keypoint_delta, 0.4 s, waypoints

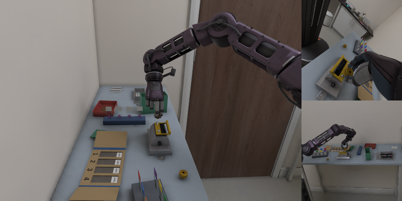R 35 358 688, 0 100 0, 7 0 -100, 19, tips 12 25 104, 20 56 105, 5 55 105, -9 36 47, -18 35 43. Base. Camera 476, 1 41 91, 100 -3 0

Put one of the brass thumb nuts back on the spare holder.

R499515501502499485500499516t502519493i499490497m500491497r500501500l500500500 B500500500
